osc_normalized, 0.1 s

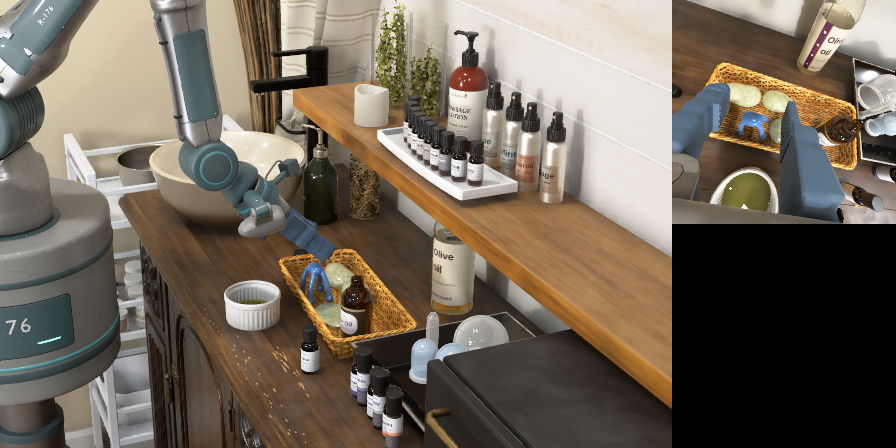R 241 464 111, 4 72 -69, 100 -4 1, 63. Camera 1745 -136 860, -85 35 -40, 38 92 0

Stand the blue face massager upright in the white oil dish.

[-0.014, 0.003, 0.000, -0.005, -0.002, 0.014, -0.40]
